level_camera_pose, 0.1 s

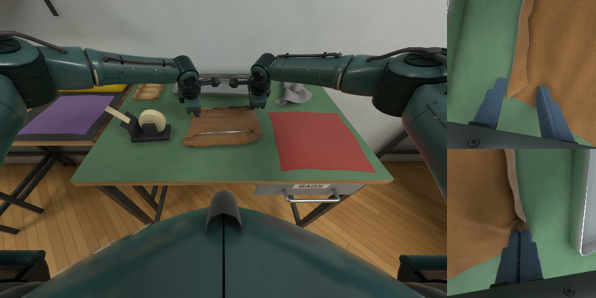R 117 389 557, 0 90 43, -10 -43 90, 1. L -105 382 526, 0 90 44, 10 44 -89, 36. Base. Head 0 50. Camera 1227, 0 77 64, 100 0 0
R529597389500590543490457590001 L474596381500590544510544411036 B500500500 E500500

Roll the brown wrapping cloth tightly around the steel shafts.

R529597389500590543490457590000 L474595381500590544510544411036 E501500
